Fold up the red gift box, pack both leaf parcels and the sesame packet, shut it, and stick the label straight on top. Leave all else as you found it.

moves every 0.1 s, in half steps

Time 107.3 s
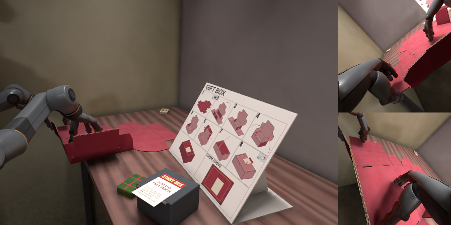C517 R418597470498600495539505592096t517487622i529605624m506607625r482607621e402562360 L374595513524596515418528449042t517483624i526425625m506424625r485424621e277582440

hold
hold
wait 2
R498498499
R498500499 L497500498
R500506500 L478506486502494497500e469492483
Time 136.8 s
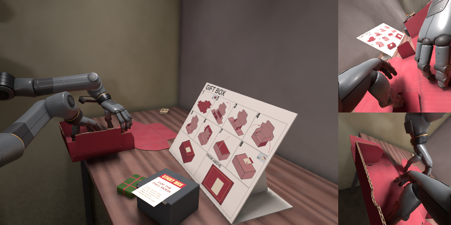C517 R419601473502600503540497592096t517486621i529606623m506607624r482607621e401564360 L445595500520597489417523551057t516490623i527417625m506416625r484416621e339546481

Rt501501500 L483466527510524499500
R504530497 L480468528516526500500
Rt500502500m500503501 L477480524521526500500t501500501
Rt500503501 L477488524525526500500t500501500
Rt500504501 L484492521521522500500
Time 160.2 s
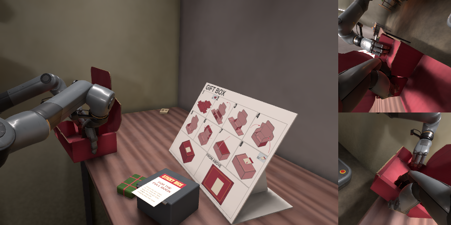C517 R433596451506600493441509580030t517529624i526577624m506576625r485574621e416549354 L407594502544586526448500586000t516461622i524447625m506448624r487450621e300572474

R510504494511502509500t500505500i500500501
R510504494511502509500m500499500
R507502495511502509500
R506502497510502508500t500505498i500495499m500497499
Rt502521491i499486497m500492497r500495499
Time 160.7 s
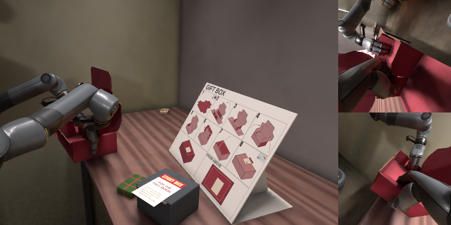C517 R434596450498600503441496580027t517533624i526577625m506577625r485575622e415551351 L407594502544586526448500586000t516461622i524447625m506448624r487450621e300572474

Rt504534482i498478494m500487496r501492498
R504500500502500501500t505537480i498477494m500486496r501491498
Rt505533482r501492498
Rt506530484i498480494m500489497r501492498
Rm500490497
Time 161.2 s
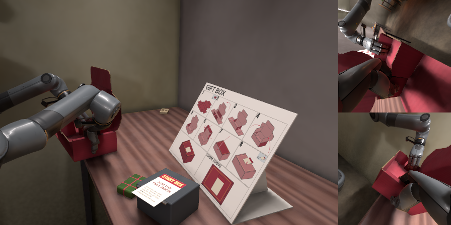C517 R435597449497600504441495580012t517541621i526570624m506570624r485570621e415551350 L407594502544586526448500586000t516461622i524446625m506448624r487451620e300572474

L501514503
R501498507505500503500
R502498505510500508500
R500498504513500510500
R501498503511502509500 L503514502
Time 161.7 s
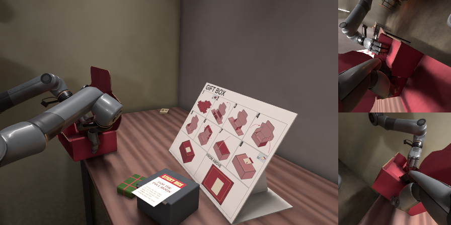C517 R435597449493599509441489580012t517542621i526570624m506570624r485570621e414552349 L407594502544586526448500586000t516461622i524446625m506448624r487450620e300572474

R500496504509502505500
R502496505
hold
Rt505527485m500490496r500492498
hold
R502498505506502506500
R502498505510502508500
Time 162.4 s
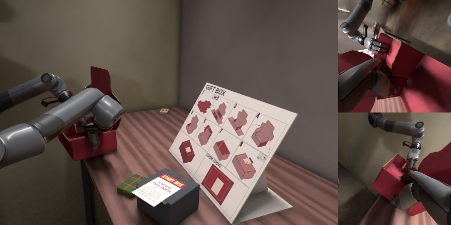C517 R435596449491599513441484579011t517543620i526570624m506570624r485570621e413553348 L407594502544586526448500585000t516461622i524446625m506449624r487451620e300572474

R502498505511500509500
R502498505512500507500
R502498505509502505500t505526487r500491497
hold
Lt503477490
hold
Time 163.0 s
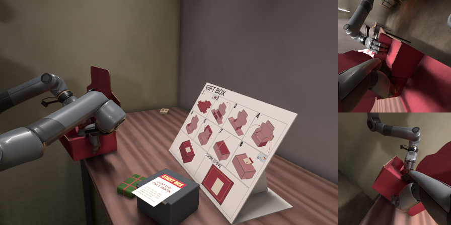C517 R435597449486597518442477578010t517543620i526570624m506570624r485570621e413554348 L407594502544586526448500585000t515461622i524446625m506449624r487451620e300572474

hold
R502496505507502504500
R502496505512502507500t505524488i499480493m500489496
R502498505513502510500
R502498505511502509500
hold
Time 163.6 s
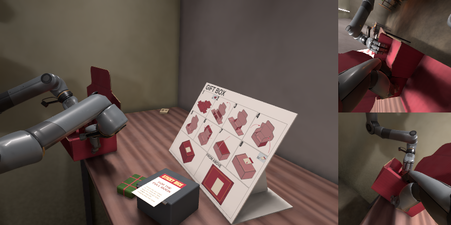C517 R435597449482596523443470577011t517543620i526570624m506570624r485570621e412556347 L407594502544586526448500585000t515461622i524446625m506449624r487451620e300572474

hold
hold
R500496509496500495500t504520491i499484495m500492496
R498498512486500488500t504515494i499487496m500493497r500492498
R496500516481502485500t503512496i499488497m500494498r500493498
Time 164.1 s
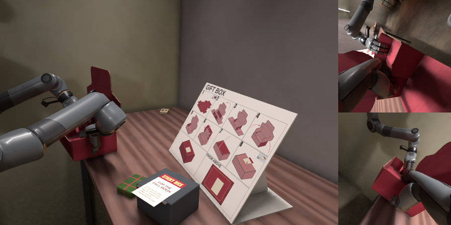C517 R435597449487597518442478578011t517541621i526569624m506570624r485569621e413554348 L407594502544586526448500585000t515461622i524446625m506449624r487451620e300572474

R495504518479502484500t503512496i500490497m500495498r500494498
R495504518477502483500t503512496i500492498m500497499r500496499
R493508517477502483500t502512495i500495498m500499499r500498499
R493510517477500483500t502512496i500497499
R495514518477500483500i500498500m500501500
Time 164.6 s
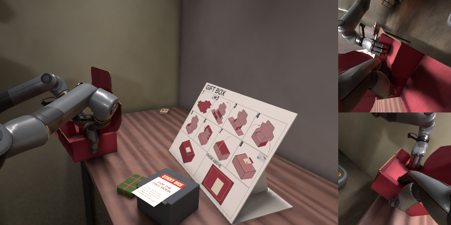C517 R434597451501600499441502580014t518536623i525567623m506568623r486567620e415550354 L407594502544586527448500585000t515461622i524446625m506449624r487451620e301572474

R497514514485500490500t502516495
R496512511t501519493i500497499 L499514502
Rm500499500
Rt500518493i500497499
Rt500517494i500497500
R496508507t501522491i500494499m500498500 L503514499
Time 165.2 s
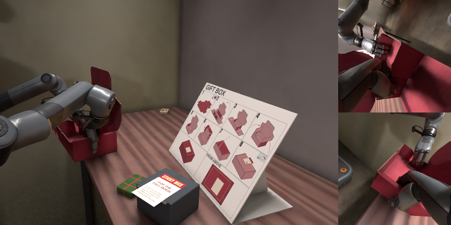C517 R434598451508599490441513580015t519536623i525567623m506568623r486566619e415548357 L407594503544586527448500585000t515461622i524446625m506449624r487451620e300572474

Rt503533483i499487496m500494498r500497500
R499510506t503535482i499486496
Rt504534482i499485495m500492497r500497499
R497506505t503530485i499485496r500496499
Ri499485495m500493498
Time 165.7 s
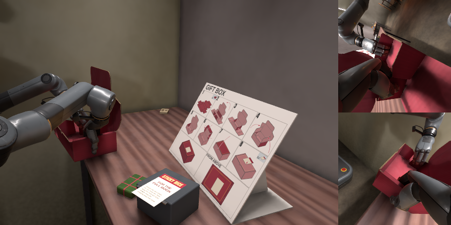C517 R435598451508599490441513580006t518542621i525565623m506565622r486565619e415548356 L407594503544586527448500585000t515461622i524446625m506449624r487452620e300572474

R499506506501500503500
R500506504508500507500i499486495r500496499
R500504504517500511500r500496499
R501504503521500516500m500493497r500496499 Lr500500501
R501504503521502516500
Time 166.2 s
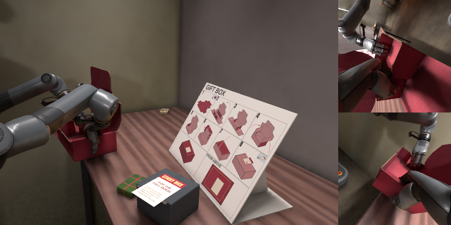C517 R435598451501600500440501580005t518544621i525565623m506565623r486565620e415550353 L407594503544586527448500585000t515461622i524446625m506449624r487452620e300572474

R500502504513502510500t503526486r500495499
Lr500503499
R498502508m500492496r500494498
R498502508502500501500r500494498
hold
hold
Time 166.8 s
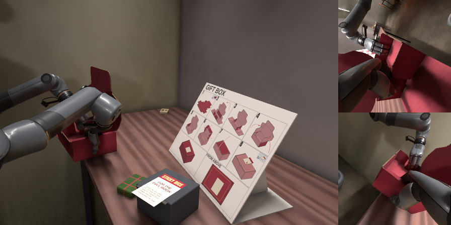C517 R435598450497600505441494580004t517544621i525565623m506565623r486565620e414552352 L407594503544586527448500585000t515461622i524446625m506449624r487452621e300572474

R505500491502504501500e505498482 L512512486498508503500
R512500475502506501500 L524510472498516503500
R520500463502506501500t503525487i499483493m500489495r500494498 L531510465499516502500
R521500459500508500500 L533510461499514502500
R523500455500508500500 L534510459499512502500
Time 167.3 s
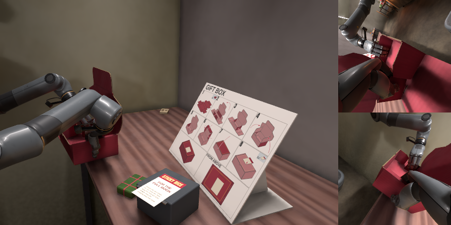C517 R438598442497600505445494583003t517545620i525565623m506566623r486566620e415552344 L413593496546586522456500590000t516461622i524445626m506450623r487454620e305571474

R524500456500508500500 L534510459499512502500
R521500459500508500500 L533510461499510502500m500505498r500502499
R519500462500506500500 L532510463499508502500e529500489
R519500462499506502500 L531510465499508502500e530500487
R520500463499506502500 L530510466499508502500
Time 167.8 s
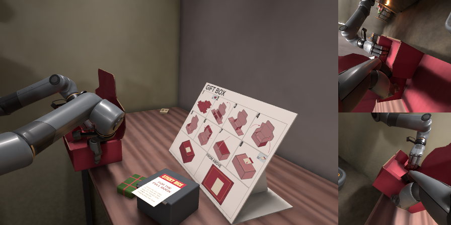C517 R443598432497600506449494586003t517546620i525565623m506566623r486566620e414552335 L420593487547586519462500593000t516461622i524445626m506450624r488454620e312571473

R513500477t503524489i499482494m500488495r500493498 L520510477
R504500493500502500500
hold
Rt503524487m500488494r500494498
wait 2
R501502503 Lt501477490i498519492r500501500
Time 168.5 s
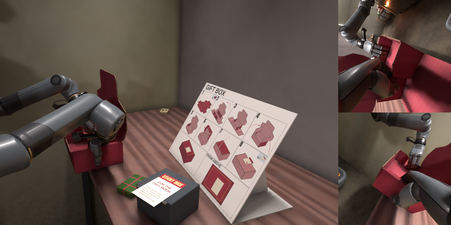C517 R445598429497600505451494587003t517545621i525565624m506565623r486566620e414552332 L423593485548586518464500593000t516461622i524445626m506450624r488454620e314570472

R502504505
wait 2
R501504503t502514494i500490497m500493497r500497499
R501502503t500501500i500499500m500499500r500499500
R499502502t500499500i500501500m500501500r500501500
R499502502498500499500t500499500i500502500m500502500r500502500
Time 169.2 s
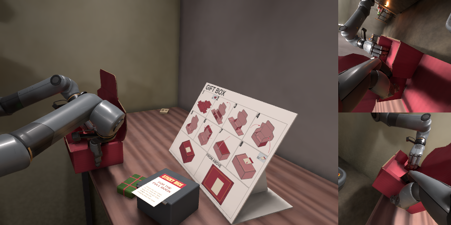C517 R444598429497600505451494587007t517543622i525566624m506566623r486566620e414552332 L423593485548586518464500593000t516461622i524445626m506449624r488454620e314570472

R499498506497500498500t500499500i500502500m500502500r500503500
R499486513493500496500t500499500i500503500m500503500r500503500
R500450516493498496500t500487500i501509500m500509500r499508500 L501510498498502503500
R499416513495500497500t500475499i502517500m500517500r499513500 L500510500498504503500
R497414505499510497500t500467498i502524499m500524500r499515501
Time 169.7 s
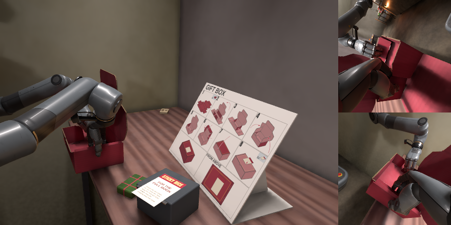C517 R444585432500600501451500587039t517524623i527579624m506579623r485577620e417548335 L423593485547586517465500594000t516461622i524445626m506449624r487454621e314570472

R494434499503518499500t501464497i502525499m500520501r498518501 L500508500499504502500
R490466494504528500500t500478499i501512500
R487490495506534501500t500495501i500501501r499507500 L502508501499504502500
R487500495508536502500t499506502i499493501m500499500r500500499
R486500497508536502500i499493500m500497500 L502508501499504502500
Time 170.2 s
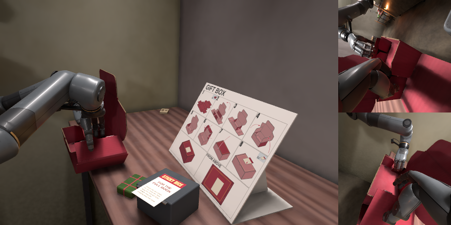C517 R441579431501600505475495597078t517500623i528594625m506595624r483591621e415550326 L422594485548586516467500594000t516461622i524445626m506449624r487454621e314570473

R486502497506536501500i500495500m500496500r500498500 L502506501501504503500
R486504497507536499500m500496500 L502506501501504503500
R484502496507536499500m500497500 L502506501499504502500
R484500496506536501500
R486500497509538500500m500499500 L503506502500504500500
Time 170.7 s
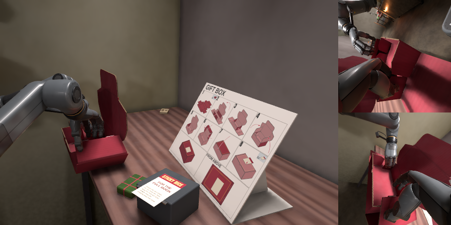C517 R436578430503599512512487598069t516504623i527589625m506590624r484589621e408556318 L422593485548586515469500595000t516461622i524445626m506449624r487454621e314569473

R487502495509538500500
R487502495510536499500 L502506501499504502500
R487502495509534496500t501500500 L501506503
R487502495511534492500 L501506503499504502500
R489502496512534491500
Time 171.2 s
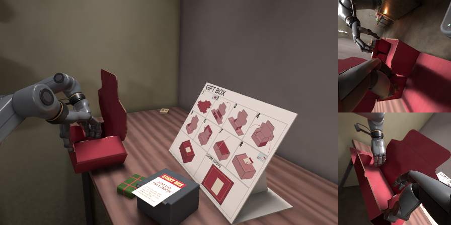C517 R433578429511598519541478589069t517504623i527589625m506590624r484589621e397565315 L422593486548586514472500596000t516461622i524445626m506449624r487453621e315569474

R491502495512534491500 L502506501501504503500
R492500493512534491500 L502506501
R492502493513534489500 L502506501500504500500
R491502495513534489500 L501506503
R491504495513532489500 L501506503499504502500
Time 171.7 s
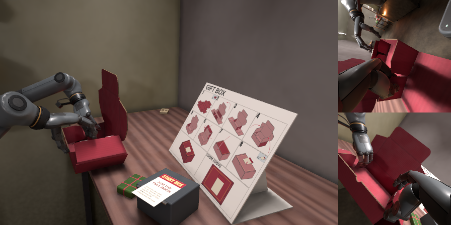C517 R430578427528592526565462565069t517504623i527589625m506590624r484589621e382575317 L422593486549586513475500597000t516461622i524445626m506449624r487453621e315568475

R494508494511532488500 Lt500477490r500503498
R499524497510530490500 L502504501499504502500
R502536501509524491500
R502528501505514496500
hold
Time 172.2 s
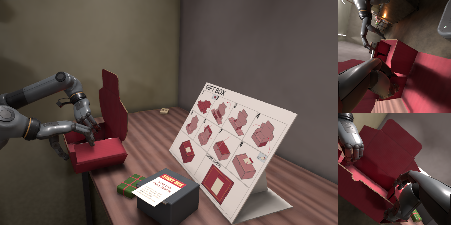C517 R430584427540588526574453548069t517504623i527589625m506590624r484589621e368580320 L422593486549587511476500597000t515461622i524445626m506449624r487453621e316567475

Rm500499500
hold
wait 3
R503500499
hold
hold
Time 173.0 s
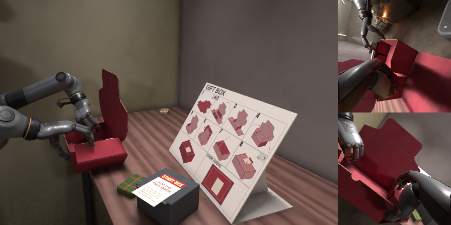C517 R430584427540588525574453548068t517504623i527589625m506589624r484589621e369580320 L422593486549587511476500597000t515461622i524445626m506449624r487453620e316567475

R500500500
hold
R504480493501498503500t500503500i500498500m500499500r500498500
R509442480502494505500t500508500i500495500m500498500
R519434465503488511500t500513500i499493500m500496500
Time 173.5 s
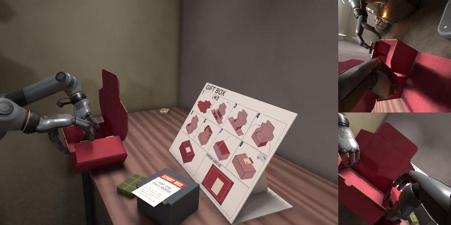C517 R431576424536589528574454550062t517508623i527586625m506588624r484588621e370579319 L422593486549587511476500597000t515461622i524445626m506449624r487453621e316567475

R533460452505480519500t499500500i500500501m500499500e538472448
R542484445507474524500t500496500i500502500
R544492445506472526500
R534492459504478521500
R514494483503490511500i500501500
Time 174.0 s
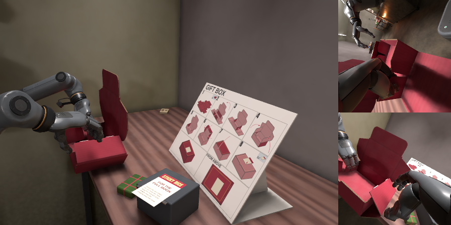C517 R441571411512592537570466563063t517507624i527587625m506587624r484588621e380569303 L422593486549587512476500597000t515461622i524445626m506449624r487453620e316568475

R502500497t500499500
R500502500500500500500
hold
hold
R515514497513504505500
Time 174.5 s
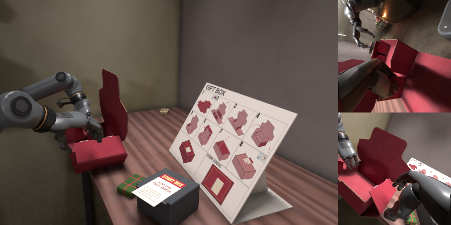C517 R440572411511592538570466563064t517507624i527587625m506587624r484588621e380569302 L422593486549587511476500597000t515461622i524446626m506449624r487453621e316568475

R532526492525508509500
R536530488528510511500
R537530486529510509500
R536530488531510510500
R536532488531510510500
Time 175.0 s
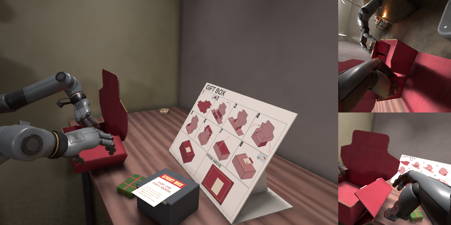C517 R450579409507578562579458545064t517506624i527587625m506587624r484588621e371572302 L422593486549587511476500597000t515461622i524446626m506449624r487453621e316568475

R536530488529510509500
R532534492528510511500
R517546511523508508500
R499556531514506503500
R486530542502502497500
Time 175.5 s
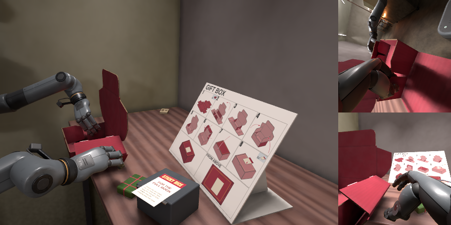C517 R454591412506565575584456531064t517506624i527587625m506587624r484588621e365576307 L422593486549587512476500597000t515461622i524446626m506449624r487453621e316568475

R481496547491498491500
R486478542485494482500
R490474535480490475500
R493476533478486474500
R493482533479480477500
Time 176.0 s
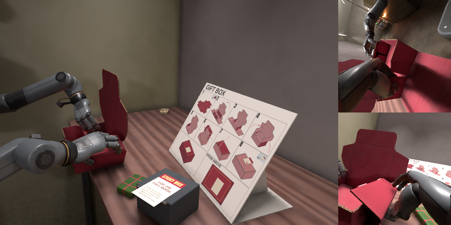C517 R451585422514575565571447546065t517506623i527587625m506587624r484588621e367579314 L422593486549587512476500597000t515461622i524446626m506449624r487453621e316568475

R494486531479474479500
R493490528478472481500
R493492528482472483500
R491492529484470484500t500501500
R490494526486468488500
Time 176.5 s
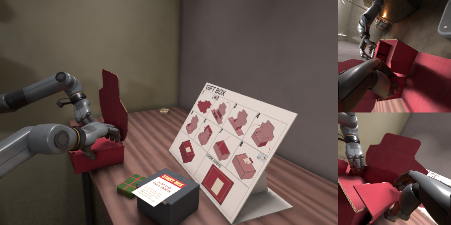C517 R448583430512583554545447572066t516505623i527587625m506587624r484588621e387569309 L422593486549587512476500597000t515461622i524446626m506449624r487453621e316568475

R492496523488466489500t500502500
R493498521491464488500
R492500518490464490500
R492500518490464492500
R493500517490464492500t501503500
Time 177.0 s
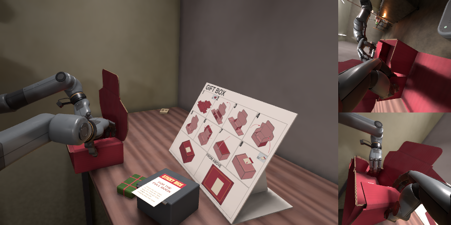C517 R446582435504587548513452587065t516505623i527587625m506587624r484588621e409547307 L422593486549587512476500597000t515461622i524446626m506449624r487453621e316568475

R493500512490464494500
R491500511489464496500t501503501 Lt502478490i498519491
R490500510489464496500
R489500508488462498500
R490502506487462499500
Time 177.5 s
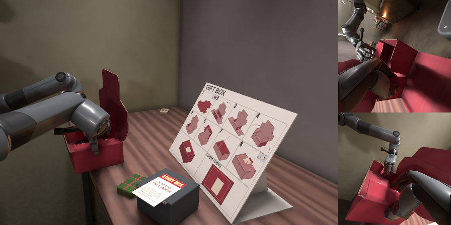C517 R444583436493593537481462590065t517506624i527587625m506587624r484588621e418537315 L422593486549587512476500597000t515461622i524446625m506449624r487453620e316568475

R490502506488464500500 L503504499
R493500505493478501500
hold
R500500500500500500500t500503499
hold
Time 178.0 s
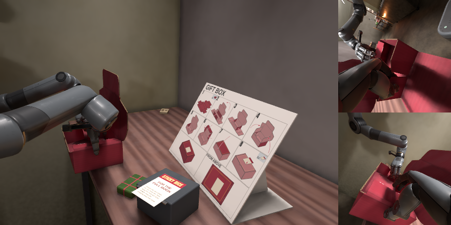C517 R442583437489594532468466589065t517506624i527587625m506587624r484588621e420538321 L422593486549587512476500597000t515461622i524446625m506449624r487453620e316568475

R502502501500500500500t500499499i500497500m500497500r500498500
R503502499500496500500t500497500i499492500m500492500r501492500
R502502497498492499500i499488500m500488500r501488500
R501504494498490499500i499489500m500489500r501488500
R500504496498490499500t500515500i500498500m500501500r500498500
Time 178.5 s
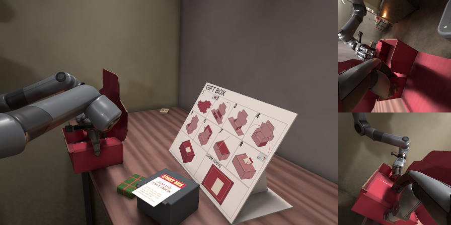C517 R442584436488594531463467587056t517502623i526575625m506576624r485576621e420538322 L422593487549587512476500597000t515461622i524446625m506449624r487453620e316568475

R500504496498492499500t501531497i500494499m500501499
R503504495498492499500t503545491i499486497m500497498
R503504495497490501500t503540489i499483496m500492498
R499502497498490499500t503536487i498480495m500488498r500499500
R498502499500490500500t501521493i499484496m500487499r501494500 L502506497
